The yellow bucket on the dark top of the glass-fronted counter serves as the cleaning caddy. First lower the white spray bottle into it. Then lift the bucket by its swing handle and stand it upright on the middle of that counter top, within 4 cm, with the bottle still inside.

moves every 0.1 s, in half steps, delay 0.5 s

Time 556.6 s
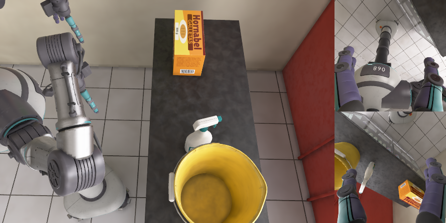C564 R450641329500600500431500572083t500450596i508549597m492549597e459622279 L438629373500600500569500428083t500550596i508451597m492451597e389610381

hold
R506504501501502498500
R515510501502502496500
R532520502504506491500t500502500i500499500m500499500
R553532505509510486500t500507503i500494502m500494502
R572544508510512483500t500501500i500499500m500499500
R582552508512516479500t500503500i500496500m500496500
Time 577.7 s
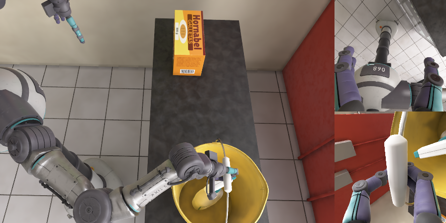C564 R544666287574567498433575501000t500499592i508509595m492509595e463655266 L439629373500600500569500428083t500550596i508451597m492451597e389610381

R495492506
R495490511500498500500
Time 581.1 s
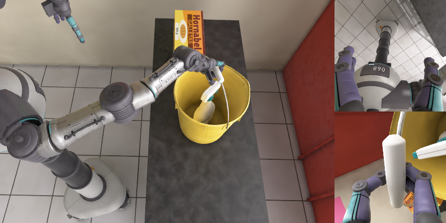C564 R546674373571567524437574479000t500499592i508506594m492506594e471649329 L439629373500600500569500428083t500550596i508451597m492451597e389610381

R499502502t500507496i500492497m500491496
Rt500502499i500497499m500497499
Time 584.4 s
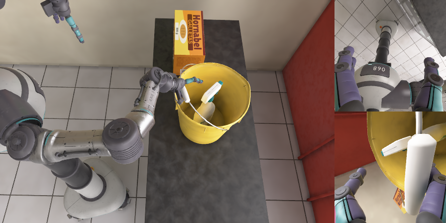C564 R523687364576561524442579481062t500463596i508536597m492536597e476647302 L438629373500600500569500428083t500550596i508451597m492451597e389610381

R485540495
R490546497
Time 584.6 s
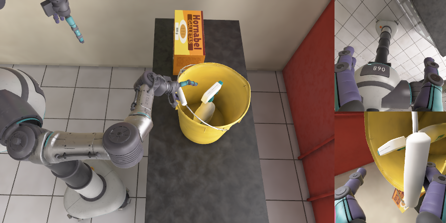C564 R519689363577559525444581482062t500463596i508536597m492536597e476649299 L438629373500600500569500428083t500550596i508451597m492451597e389611381

R492548498
R492546498t500498500i500502500m500501500
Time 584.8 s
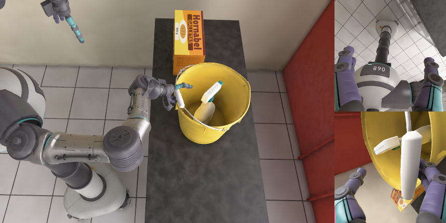C564 R516691362578558525445582483062t500463596i508536597m492537597e476649298 L438629373500600500569500428083t500550596i508451597m492451597e389610381

R481528493m500502500
R466502488m500501500
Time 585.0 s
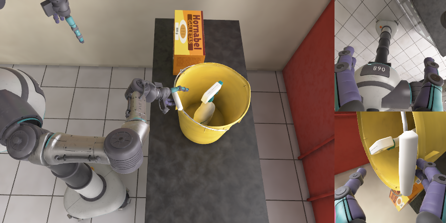C564 R513695361578557525445582483062t500463596i508536597m492537597e476651297 L438629373500600500569500428083t500550596i508451597m492451597e389610381

R455470487t500496500i500504500m500504500
R453442486t500498500i500501500m500502500
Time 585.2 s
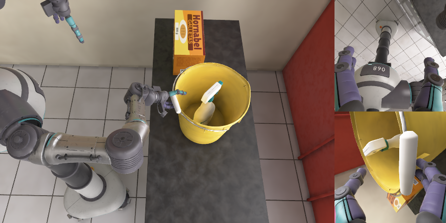C564 R512700360578557525445582483062t500463596i508536597m492537597e477653298 L438629373500600500569500428083t500550596i508451597m492451597e389610381

R455426487t500495500i500504500m500505500e493476472
R457420488t500499500i500501500m500501500e492476474
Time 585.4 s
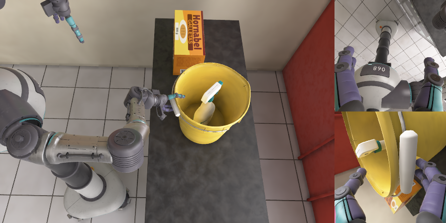C564 R511705360578557525445582483063t500463596i508537597m492537597e477655299 L438629373500600500569500428083t500550596i508451597m492451597e389610381

R468434489t500496500i500505500m500504500
R477456491t500496500m500504500
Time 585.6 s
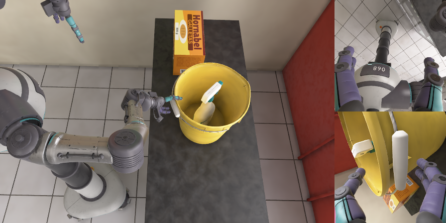C564 R508706359578557526445582483065t500462596i508538597m492538597e477655298 L438629373500600500569500428083t500550596i508451597m492451597e389610381

R488478497
R496492500
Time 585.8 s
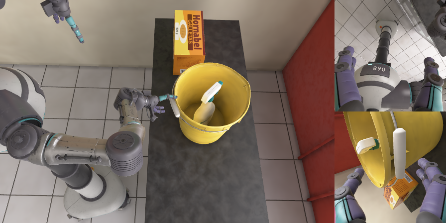C564 R503700357578557526445582483069t500460596i508540597m492540597e476653296 L438629373500600500569500428083t500550596i508451597m492451597e389610381

hold
hold
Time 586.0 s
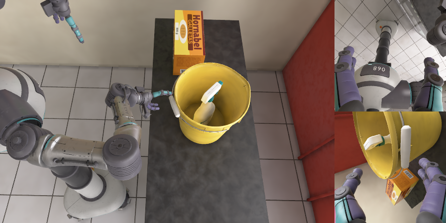C564 R498691356578557526445582483072t500458596i508541597m492542597e476650293 L438629373500600500569500428083t500550596i508451597m492451597e389610381

hold
hold
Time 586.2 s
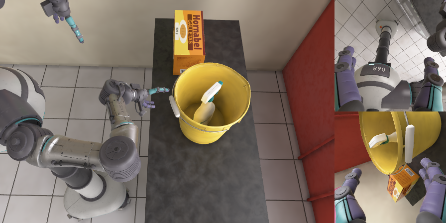C564 R496686355578557526445582483077t500456596i508544597m492544597e475648291 L438629373500600500569500428083t500550596i508451597m492451597e389610381

hold
hold
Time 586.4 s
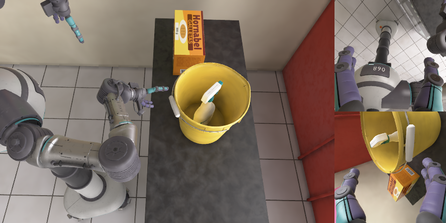C564 R495685355578557525445582483080t500454596i508545597m492546597e475648291 L438629373500600500569500428083t500550596i508451597m492451597e389610381

hold
hold
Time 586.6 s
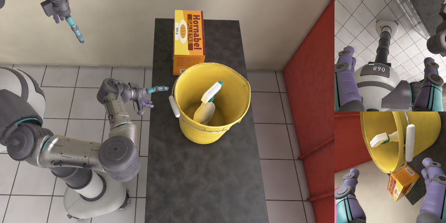C564 R495685355578557525445582483081t500454596i508545597m492546597e475648291 L438629373500600500569500428083t500550596i508451597m492451597e389610381

hold
hold
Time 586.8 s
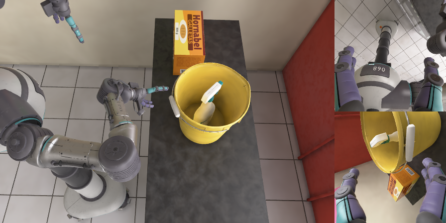C564 R495685355578557525445582483081t500454596i508545597m492546597e475648291 L438629373500600500569500428083t500550596i508451597m492451597e389610381

hold
hold
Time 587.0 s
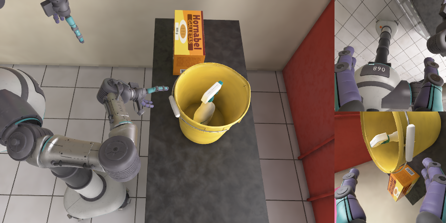C564 R495685355578557525445582483081t500454596i508545597m492546597e475648291 L438629373500600500569500428083t500550596i508451597m492451597e389610381

done
